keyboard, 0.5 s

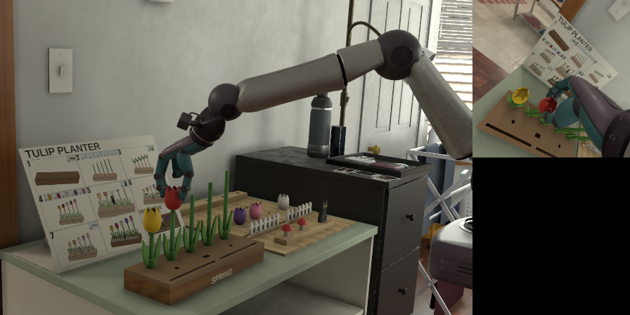R -122 295 1189, -2 100 -2, -84 0 55, 29, tips 14 24 124, 24 69 126, 6 68 125, -10 43 56, -22 41 51. Base. Camera 495, 1 17 98, 100 -5 0

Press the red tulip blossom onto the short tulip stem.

> f13 w1 x15
